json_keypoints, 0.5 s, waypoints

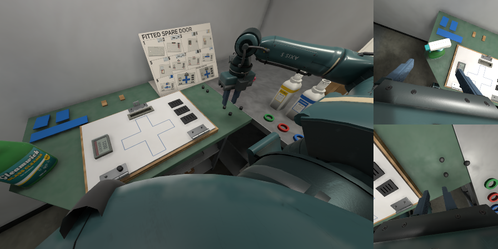R 352 -399 91, -1 0 -100, -26 -97 0, 32. L 396 302 309, 46 7 -88, 14 -99 -1, 105. Base. Head -31 49. Camera 96 -40 417, 56 -34 -76, -52 -86 0
{"right": {"points": [352.8, -398.9, 210.7, 358.6, -373.9, 90.6, 345.2, -424.2, 90.7]}, "left": {"points": [341.0, 293.6, 415.6, 404.9, 240.1, 309.0, 387.9, 363.8, 309.9]}, "base": [0.0, 0.0, 0.000], "head": [-0.544, 0.863]}

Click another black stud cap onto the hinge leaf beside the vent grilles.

{"right": {"points": [357.3, -508.7, 182.1, 364.4, -484.5, 61.9, 347.7, -533.8, 62.2]}, "left": {"points": [341.0, 293.4, 415.6, 404.9, 240.0, 309.0, 387.8, 363.7, 309.9]}, "base": [0.0, -0.1, 0.000]}
